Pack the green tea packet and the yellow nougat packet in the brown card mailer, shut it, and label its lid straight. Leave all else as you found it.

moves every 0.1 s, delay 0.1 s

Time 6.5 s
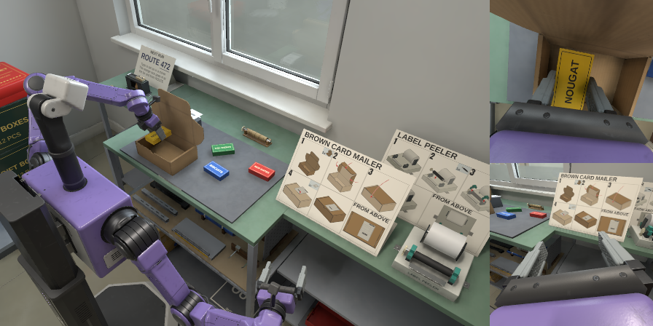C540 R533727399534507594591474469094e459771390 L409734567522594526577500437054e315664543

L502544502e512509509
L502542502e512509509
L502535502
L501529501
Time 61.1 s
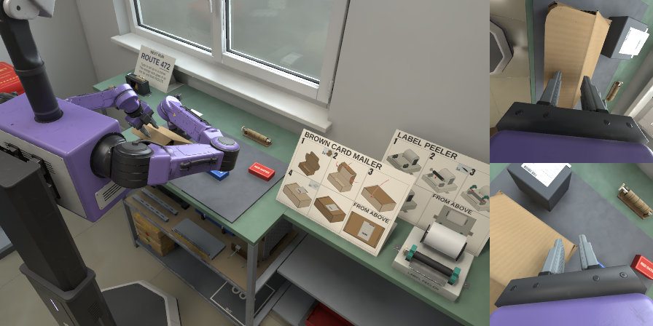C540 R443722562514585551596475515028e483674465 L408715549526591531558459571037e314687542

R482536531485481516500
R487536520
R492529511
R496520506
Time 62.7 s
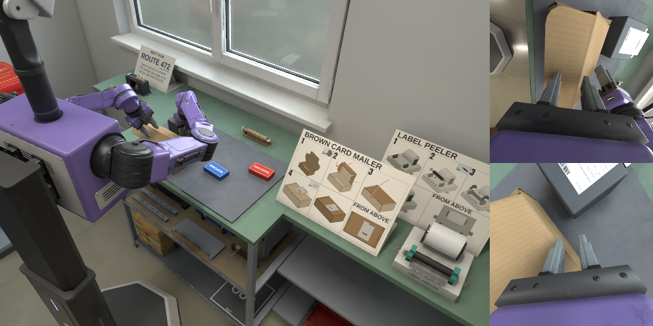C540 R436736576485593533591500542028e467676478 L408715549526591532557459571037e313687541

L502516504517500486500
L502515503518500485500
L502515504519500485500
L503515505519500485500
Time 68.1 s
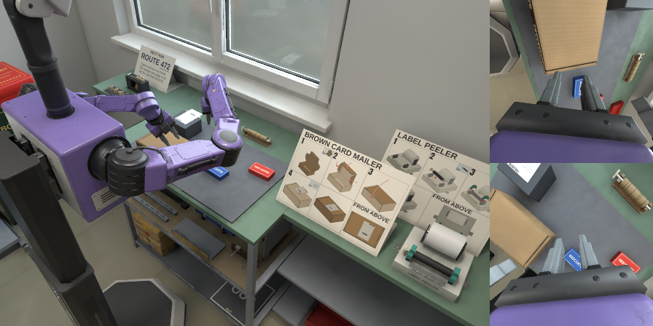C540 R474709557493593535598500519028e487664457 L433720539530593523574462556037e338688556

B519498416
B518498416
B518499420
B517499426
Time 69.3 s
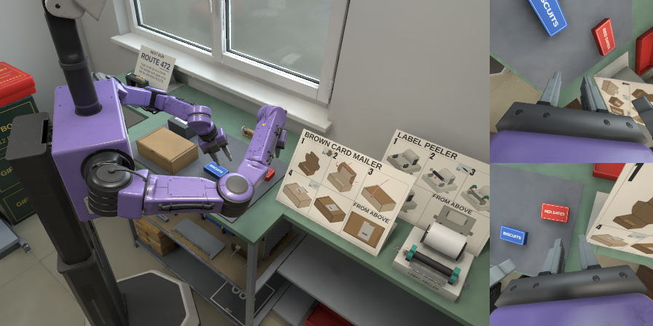C540 R528709507510593534596500472028e494664409 L484720509537593507591462516037e410688568

R499500501
hold
hold
hold
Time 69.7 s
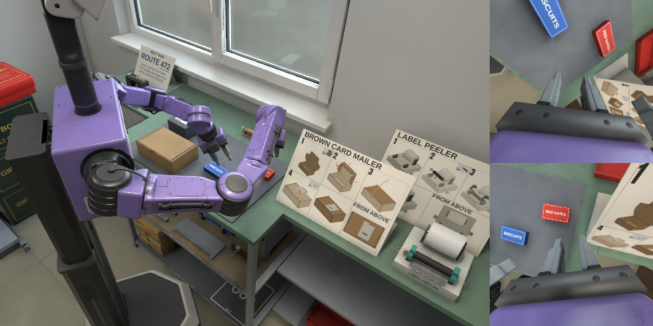C540 R527709507510593534596500473028e494664410 L483720509537593507591462517037e410688568

hold
L497503511506503506500
L495507524513507513500
L491513545520510522500
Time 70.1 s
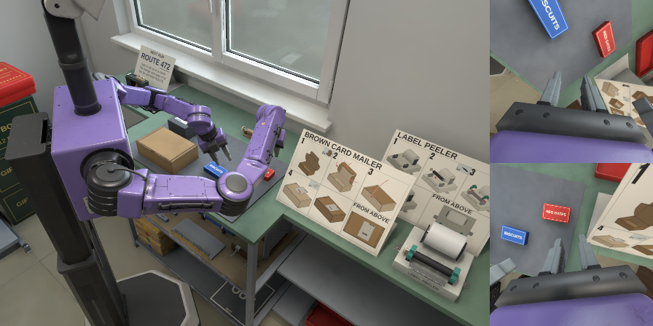C540 R527709508510593534596500473028e494664410 L483721511535593509592464515037e410688568

L487517562523512529500
L484520574524513534500
L482520581523514537500
L481519583522515538500
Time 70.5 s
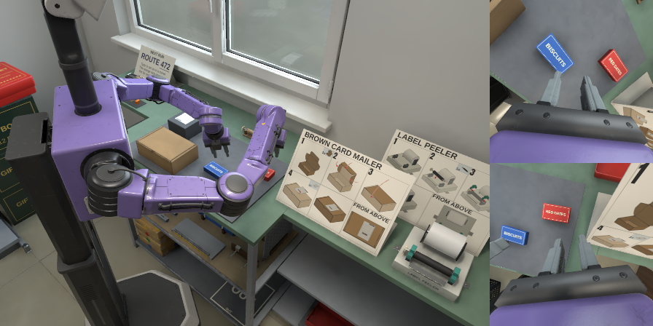C540 R527709508510593534596500473028e494664410 L479726528510595528599490497037e414678571

L481517583521515539500
L481516583520515540500
L481515582519514541500
L482514581518514542500
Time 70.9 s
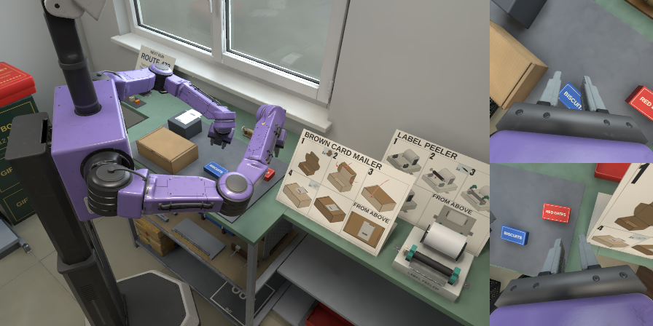C540 R527709508510593534596500473028e494664410 L474732553479585549593532484037e418667573

L483512580517513543500e526487484
L483511580516512543500
L483510580515511544500
L482509580515509544500
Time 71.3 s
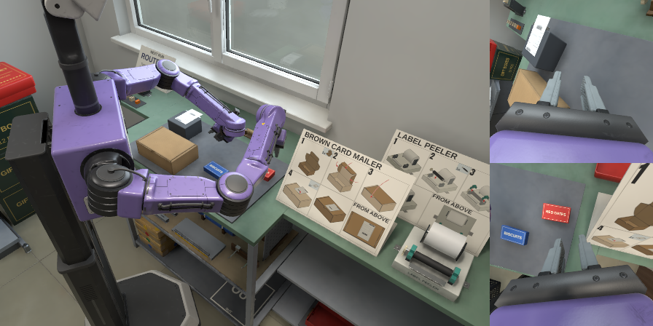C540 R527709508510593534596500473028e494664410 L468736577454560566567572482037e425662570

L481508579514508544500
L479505576514505543500
L478503570513503540500
L478500557511500533500
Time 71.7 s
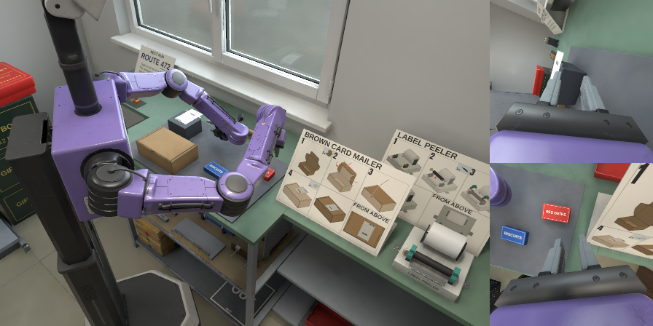C540 R527709508510593534596500473028e494664410 L462739601439525575527596491037e433667561

L481499542508499525500
L486499525505499515500
hold
hold
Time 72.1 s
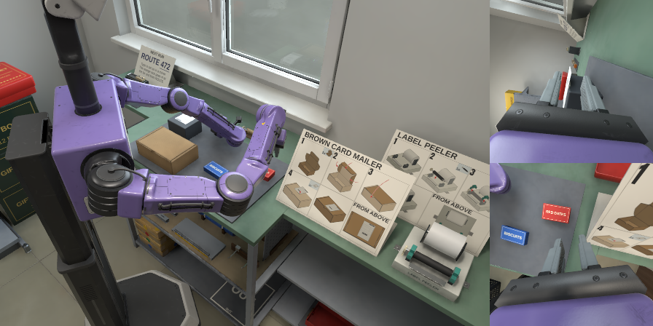C540 R527709508510593534596500473028e494664410 L456738614434502575502600499037e434680552

hold
hold
hold
hold
hold
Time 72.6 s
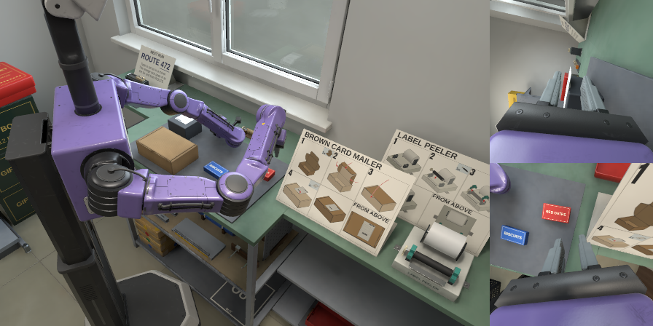C540 R527709508510593534596500473028e494664410 L456738614435500576500600500037e434682551

L495500509500500500490
L489500518
L484500524
L481500525
L486500518
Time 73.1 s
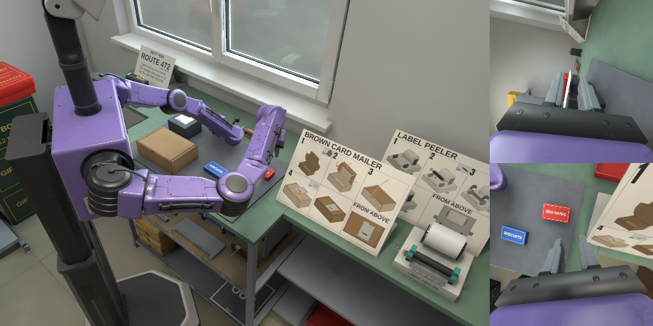C540 R527709507510593534596500473028e494664410 L454738618435500576500600500027e432682553

L491499511
hold
hold
hold
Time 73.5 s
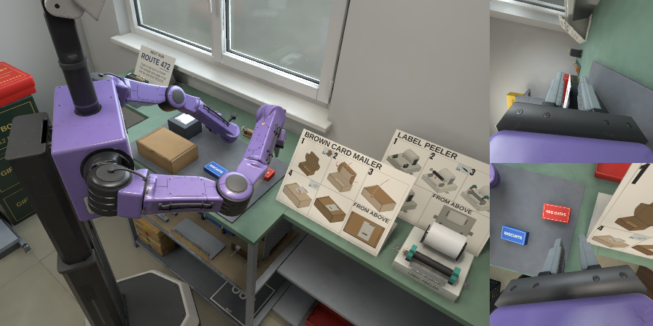C540 R527709508510593534596500473028e494664410 L450739622435500576500600500027e430681556

hold
L499500498
L497500497
hold
hold
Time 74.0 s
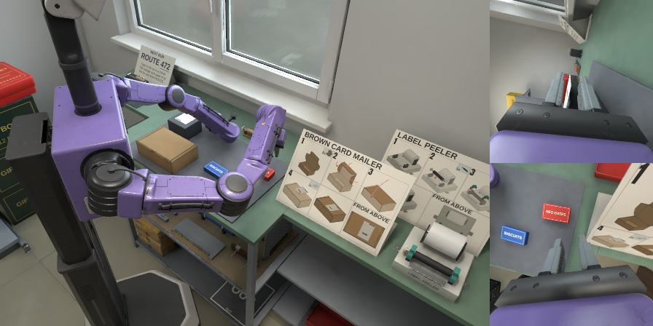C540 R527709508510593534596500473028e494664410 L450738622435500576500600500027e430680557

hold
hold
hold
L500500499500500500472
hold
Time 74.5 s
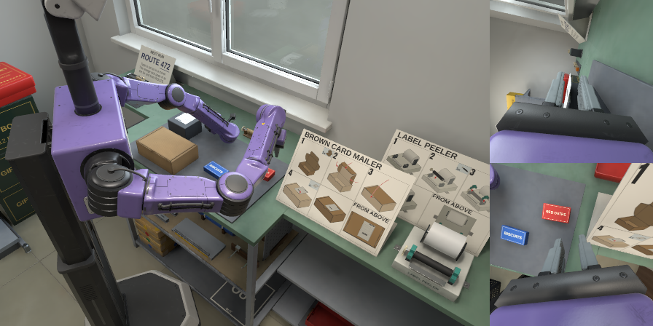C540 R527709508510593534596500473028e494664410 L449738622435500576500600500027e430679557

hold
hold
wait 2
L500493499
L498481497
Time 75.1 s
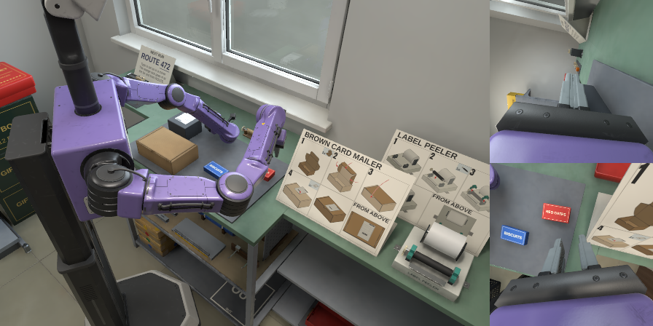C540 R527709508510593534596500473028e494664410 L449738622435500576500600500000e430679557

L497467496
L495457494
L494454488501496499500
L492457480502490497500
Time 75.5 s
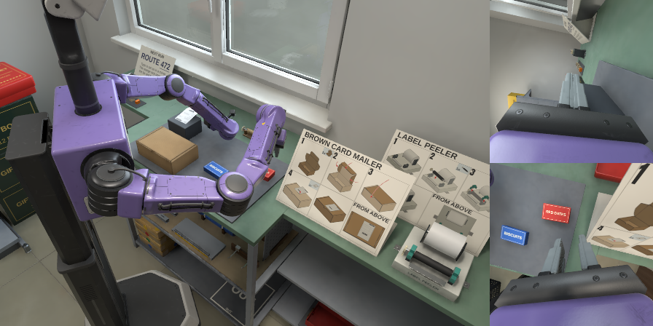C540 R527709508510593534596500473028e494664410 L449731621435500576500600500000e430669563

L490462466504481493500
L488467449505471489500e517464488
L487472435506464486500e520464482
Re500500500 L487477426506459484500e520465480
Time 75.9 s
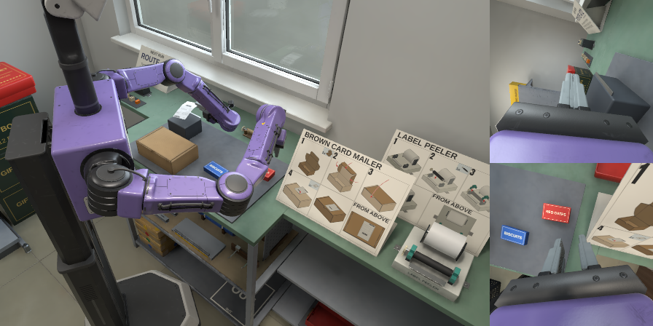C540 R527709508510593534596500473028e494664410 L446720613425503566506600503000e432656565

L488482422504457484500e514467484
L490486421503456485500e507469489
L492490421501456486500e501474497
L494493422499455487500e492477506
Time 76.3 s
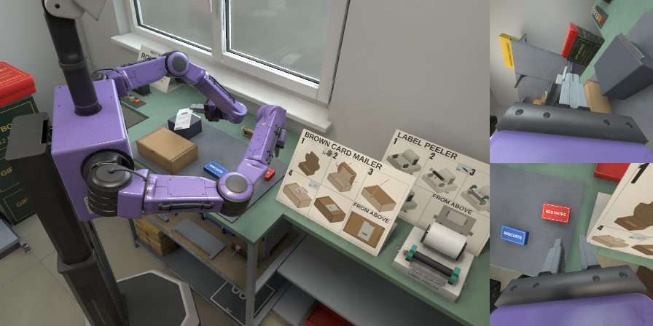C540 R527709507510593534596500473028e494664410 L442714591406514532519597513000e436646560

L498495423498455488500e483484517
L501496424496455490500
L506497426494455492500
L509498429492455494500
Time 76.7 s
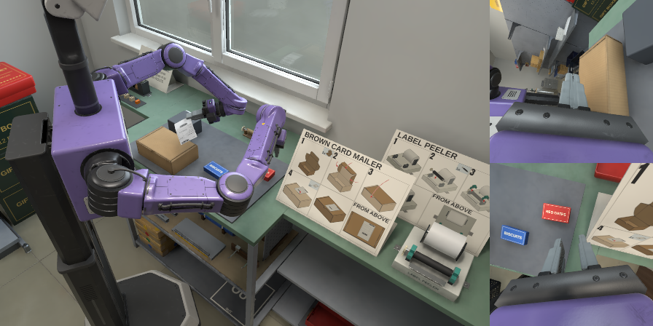C540 R527709508509593534596500473028e494664410 L441712568404527489524595521000e432640563

L515498433491455497500
L519497438490455499500
L526496444489455502500
L532496448489455504500
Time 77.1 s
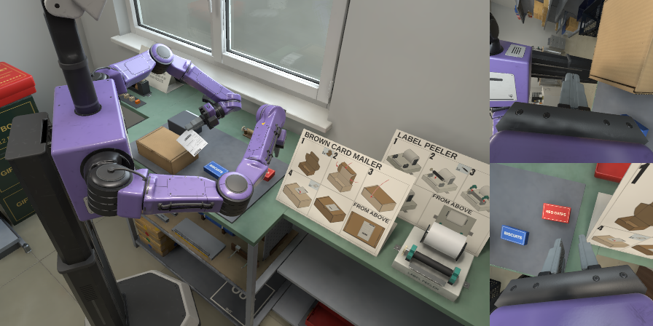C540 R527709508510593534596500473028e494664410 L444712547420529447519595523000e418651576

L539496453488455507500
L547497457488456511500
L556498462487456514500
L565498468487457518500
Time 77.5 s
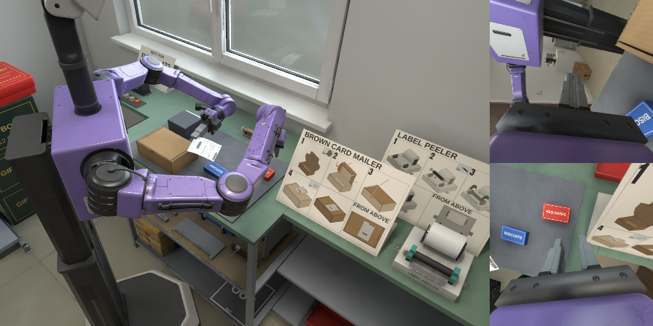C540 R527709508510593534596500473028e494664410 L454712532450517415505598517000e407664580

L567499475488460519500
L564499483489464519500
L551499490492472516500
L533499495
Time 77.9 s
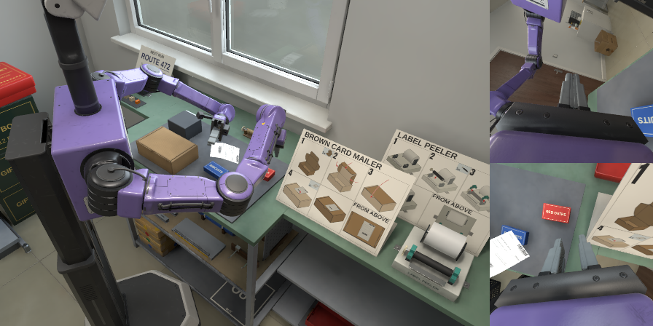C540 R527709508510593534596500473028e494664410 L472711523485500401483599503000e406671578

hold
L508500500499495502500
hold
hold
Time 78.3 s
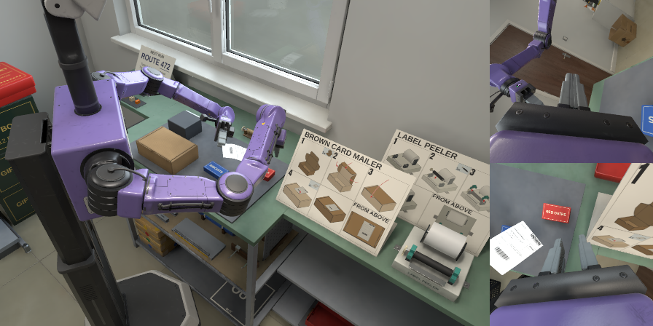C540 R527709508510593534596500473028e494664410 L480711522500495400475597495000e406673577

hold
B500500503
B499500511
B497500524
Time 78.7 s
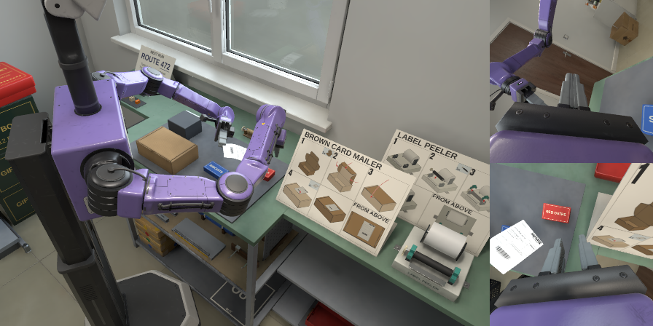C540 R527709508510593534596500473028e494664410 L480711522502495400475597495000e406673577

R499500501 B496500538
R498499502 B495500550
L498500502 B494500561
R499500502 B492500569
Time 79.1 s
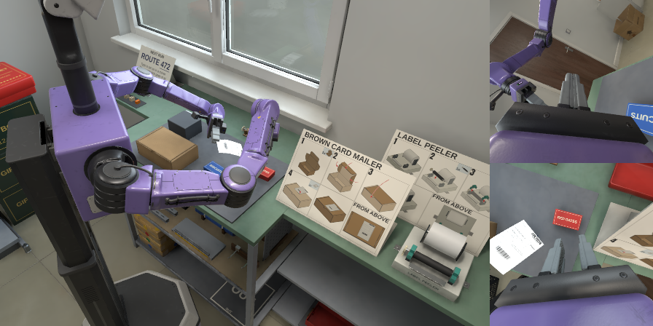C540 R520709520506593535598500482028e496664420 L472711530511495401475597493000e393673578

L498500501 B491499576
B491499581
R498499500 B491499584
B491499584
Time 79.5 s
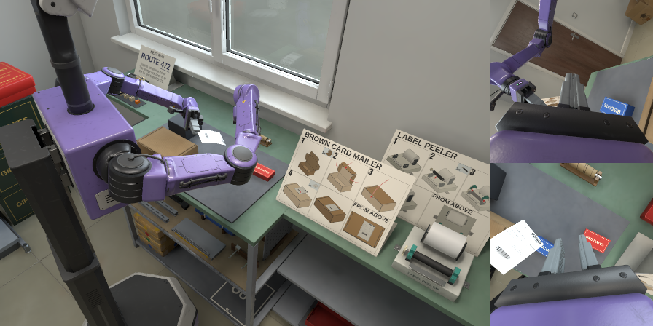C540 R500709545499593536600500502028e497664442 L451711545531495405477597488000e363673575

B491499582
B491499578
B492499572
B493500564
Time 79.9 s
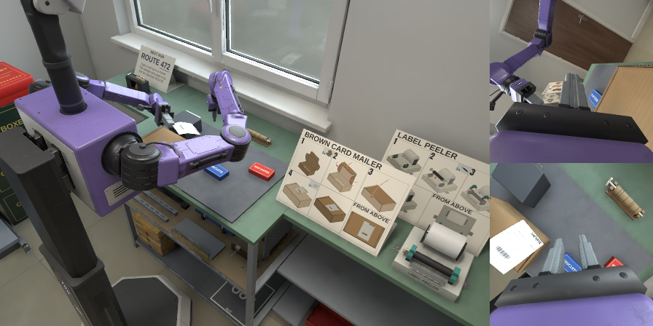C540 R472709567491593534597500525028e492664466 L424711556552495415481597483000e332673566

L501499499 B494500554
R502500500 B495500542
R502500499 B497500530
L502500499 B498500516
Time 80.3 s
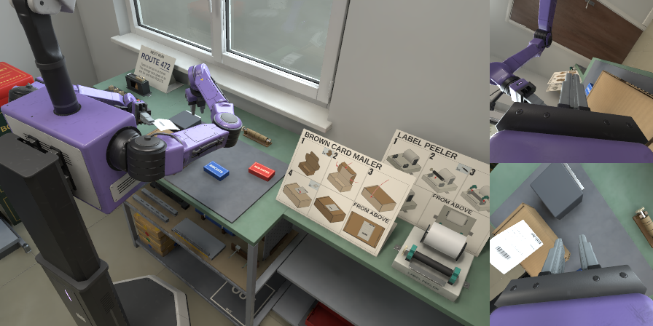C540 R450709578486593533592500540028e486664481 L404711559565495424484597480000e312673555

R503500499 L503500500
hold
hold
hold
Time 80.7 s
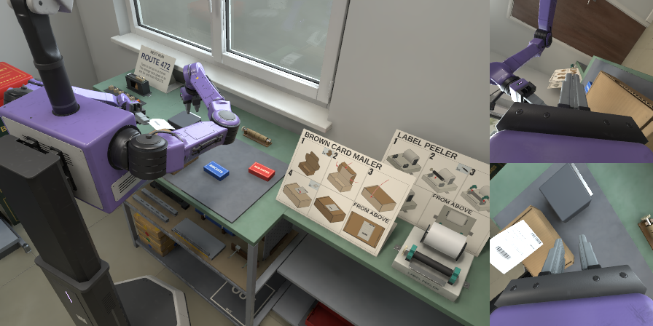C540 R446709579485593532590500543028e485664484 L401711559567495426484597480000e309673552

hold
hold
R493503500500502500500 L501508499
R484507499500505500500 L502516498
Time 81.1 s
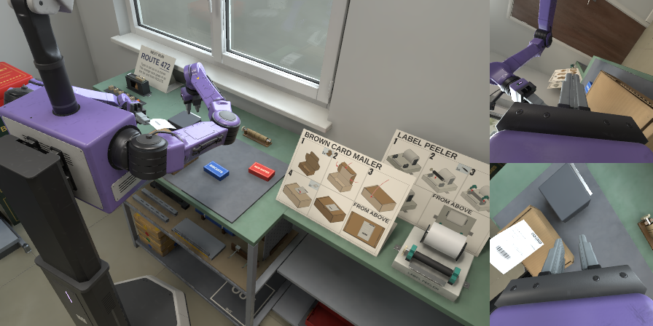C540 R446709579485593532591500543028e485664483 L402711559567495426484597480000e309673552

R470514499500509500500 L503524498500501500500
R458519499499512500500 L502527498
R449524498499515500500 L501521499
R446527498498517500500
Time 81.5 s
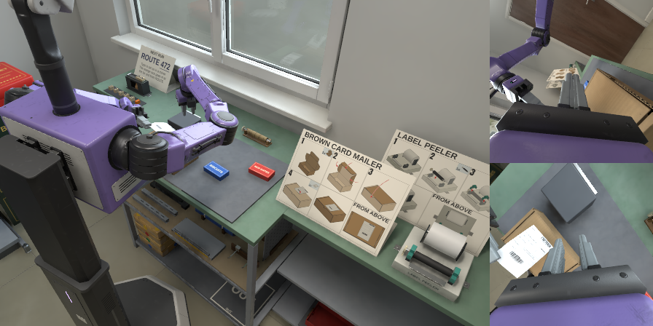C540 R440712579487593533593500536028e483665485 L402717559566495425484597480000e312675552

R453527497499516499500
R463524497499513499500
R477518497500509499500
R488510498 L501500500
